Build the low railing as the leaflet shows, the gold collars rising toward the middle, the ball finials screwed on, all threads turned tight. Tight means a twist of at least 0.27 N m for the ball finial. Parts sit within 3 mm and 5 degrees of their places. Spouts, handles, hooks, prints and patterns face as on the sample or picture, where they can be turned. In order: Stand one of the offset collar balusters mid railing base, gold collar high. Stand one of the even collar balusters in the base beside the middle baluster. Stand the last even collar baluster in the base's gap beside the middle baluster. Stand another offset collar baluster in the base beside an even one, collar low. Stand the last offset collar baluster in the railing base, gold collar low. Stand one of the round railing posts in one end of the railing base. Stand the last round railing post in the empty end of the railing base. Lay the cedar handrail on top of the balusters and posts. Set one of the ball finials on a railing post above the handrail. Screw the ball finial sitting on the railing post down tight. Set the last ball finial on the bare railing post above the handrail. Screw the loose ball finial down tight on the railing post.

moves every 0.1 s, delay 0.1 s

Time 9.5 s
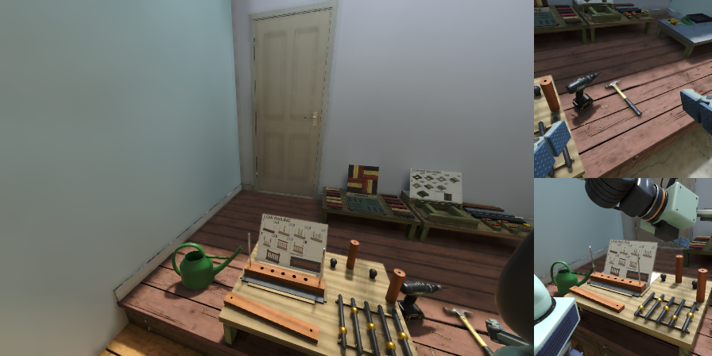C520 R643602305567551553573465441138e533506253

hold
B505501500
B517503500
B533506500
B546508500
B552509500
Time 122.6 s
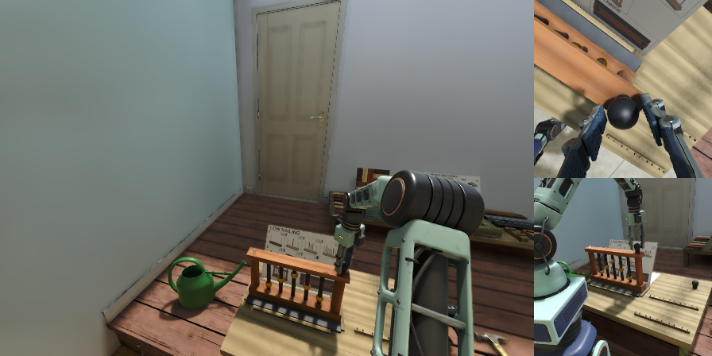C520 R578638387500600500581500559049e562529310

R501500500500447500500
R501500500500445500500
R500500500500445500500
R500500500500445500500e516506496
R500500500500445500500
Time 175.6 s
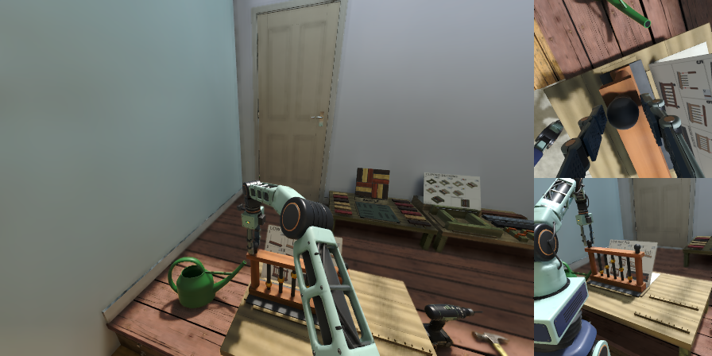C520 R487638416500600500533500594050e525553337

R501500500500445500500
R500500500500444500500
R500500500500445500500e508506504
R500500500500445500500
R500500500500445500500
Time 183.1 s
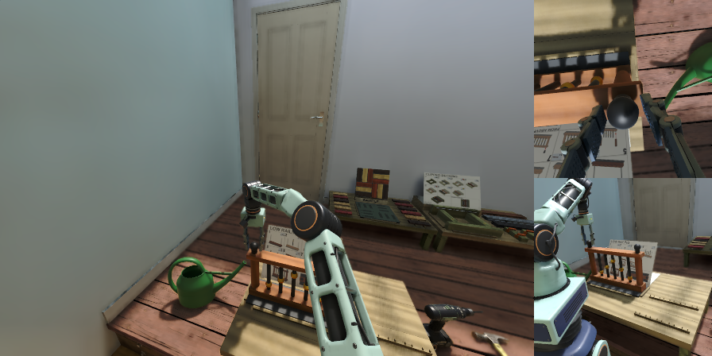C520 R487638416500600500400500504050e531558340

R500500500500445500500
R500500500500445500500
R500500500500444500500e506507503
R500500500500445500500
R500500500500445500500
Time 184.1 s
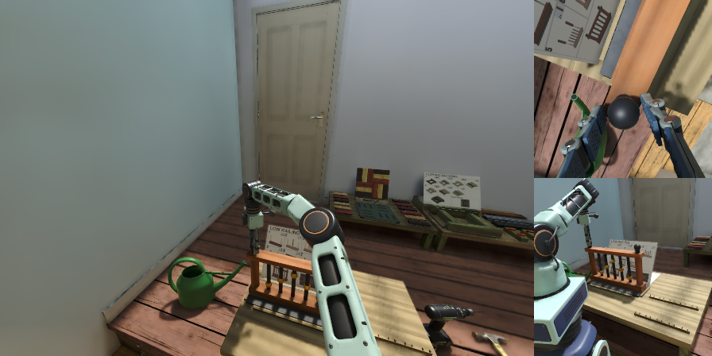C520 R488638416500600500545500411050e536565343

R500500500500445500500
R500501500500445500500
R500500500500456500500
R500500500500480500500
R499500500500495500500
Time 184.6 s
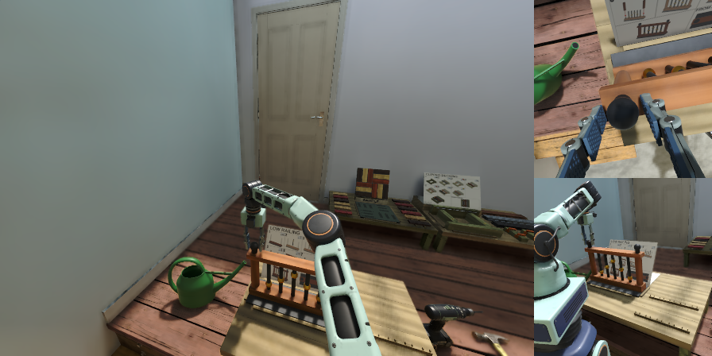C520 R488638416500600500598500480050e538567344

hold
R500500500500500500460
R500500500500500500460
R500500500500500500460
R500500500500500500460
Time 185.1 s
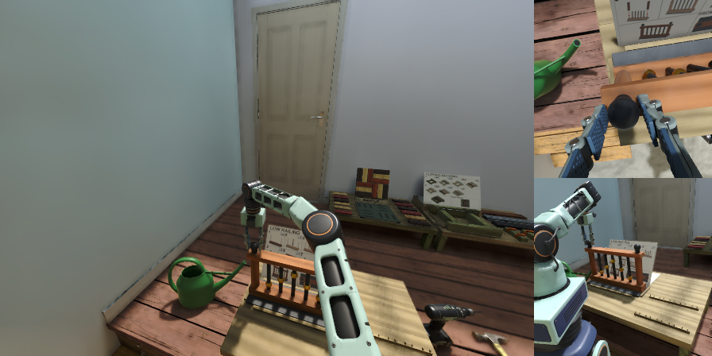C520 R487638416500600500598500481039e538567344

R500500500500500500490
R500500500500500500490
R500500500500500500490
hold
R500500500500513500500
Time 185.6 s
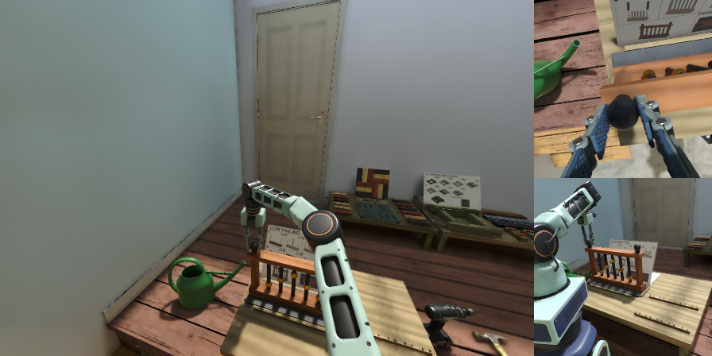C520 R487638416500600500598500481037e538567344

R500500500500535500500e500499500
R500500500500550500500
R500500500500555500500
R500500500500556500500
R500500500500556500500e497495498
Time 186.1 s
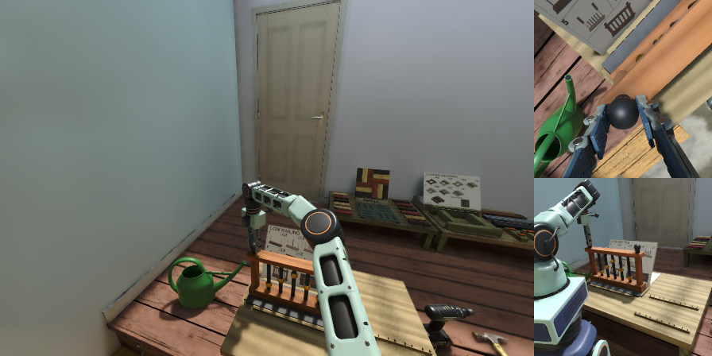C520 R488638416500600500558500419037e537566343

R499500500500555500500
R499500500500555500500
R499500501500555500500e496495498
R499500501500556500500
R500500501500556500500
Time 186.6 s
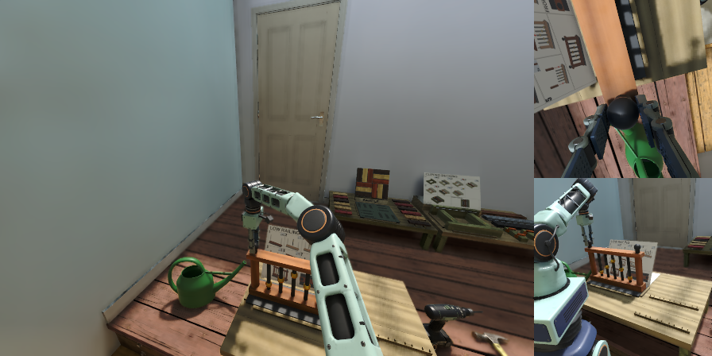C520 R487638416500600500451500413037e535562342

R500500501500556500500e496495498
R500500501500555500500
R500500501500555500500
R500500501500557500500
R500500501500556500500e494496498
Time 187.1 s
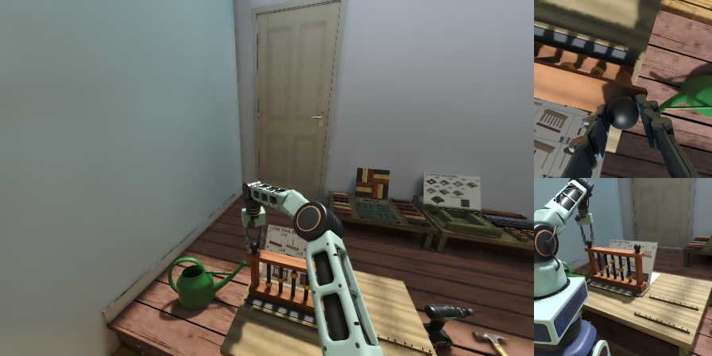C520 R488638416500600500401500489037e533559341

R500500501500554500500
R500500501500556500500
R500500501500556500500e494496498
R500500501500556500500
R500500501500556500500
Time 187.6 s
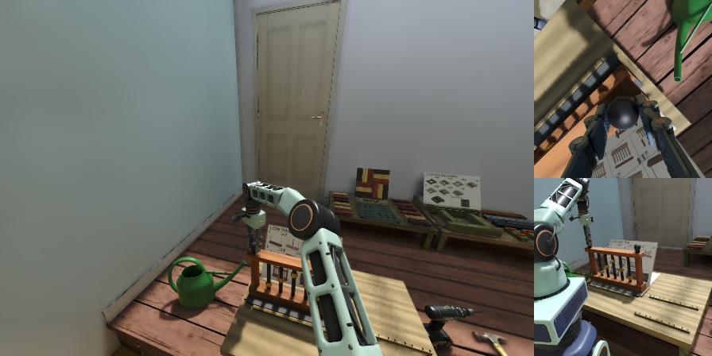C520 R487638416500600500440500580037e529556339

R500500501500554500500
R500500501500556500500e494496498
R500500501500556500500
R500500500500544500500
R500500500500520500500
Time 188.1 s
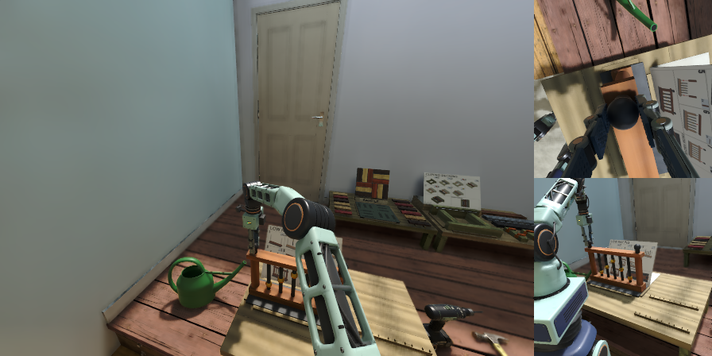C520 R487639416500600500537500593037e526554338

R500500500500505500500
hold
hold
R500500500500500500512
hold
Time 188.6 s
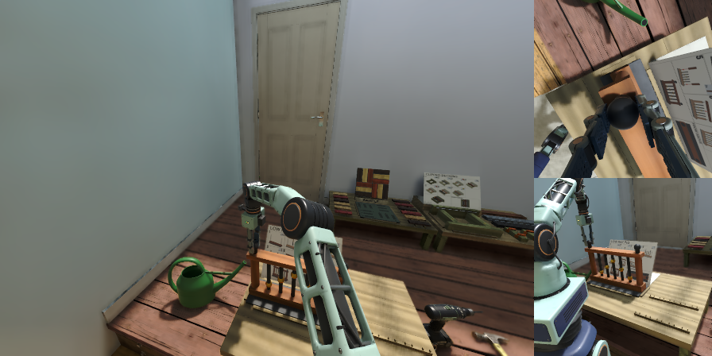C520 R487639415500600500546500589037e525553337

hold
hold
R500500500500487500500
R500500500500465499500
R501500500500450499500e508506504
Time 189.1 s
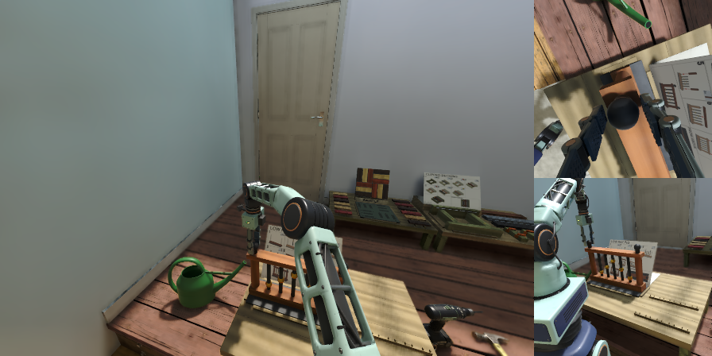C520 R487639416500600500533500594049e525553337

R500500500500445500500
R501500501500445500500
R500500500499444500500
R499500500499445500500
R500500500500444500500e509506504
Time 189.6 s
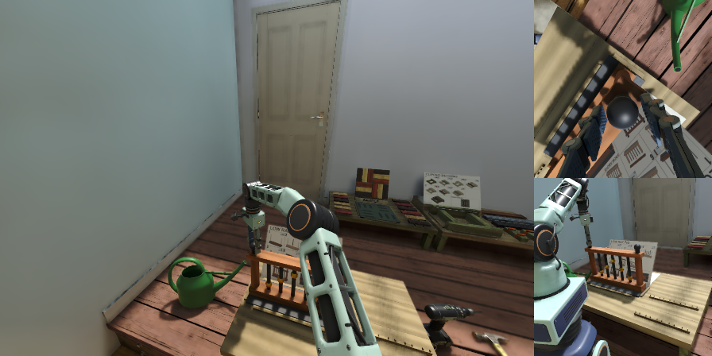C520 R487638416500600499436501577049e529556339

R500500500500445500500
R501500500500445500500
R500500500500445500500
R500500500500444500500e507507503
R500500500500445500500
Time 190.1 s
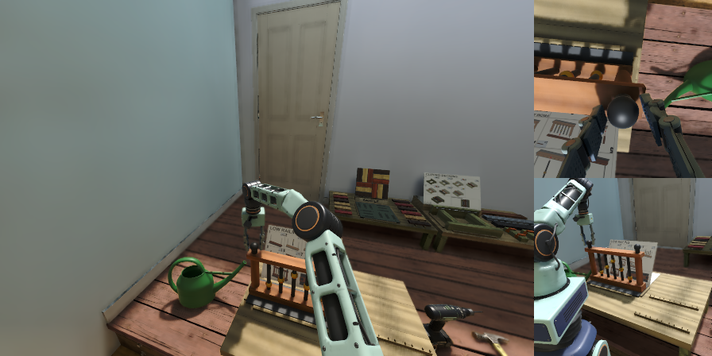C520 R488638416500600500401500483049e532559340

R500501500500446500500
R500500500500444500500
R500500500500444500500e504508504
R500500500500445500500
R500500500500446500500
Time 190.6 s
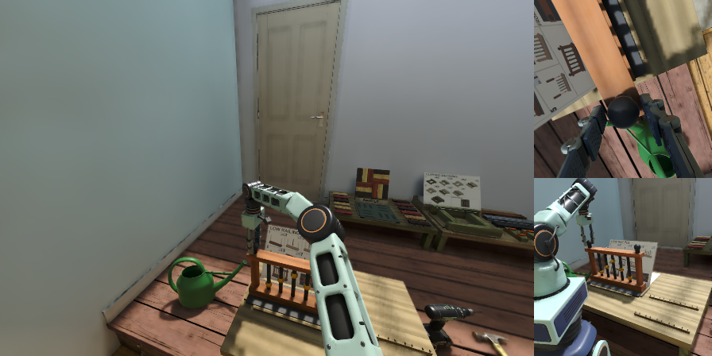C520 R487638416500600500464500407049e535562342

R500500500500444500500
R500501500500444500500e504508503
R500500500500444500500
R500500500500444499500
R499500500500444500500e503507502
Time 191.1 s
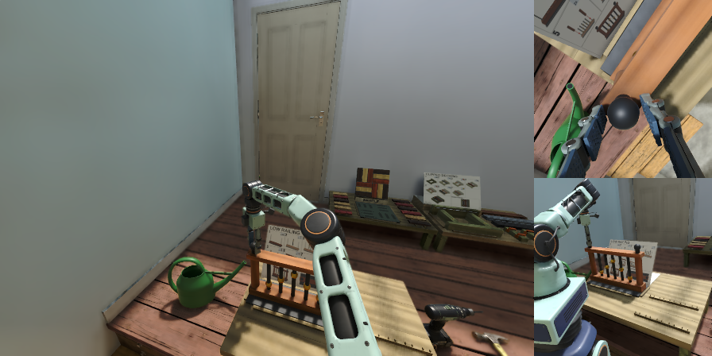C520 R488638416500600500563500422049e537565343

R499500500500445500500
R501500500500457500500
R500500500500479500500
hold
hold
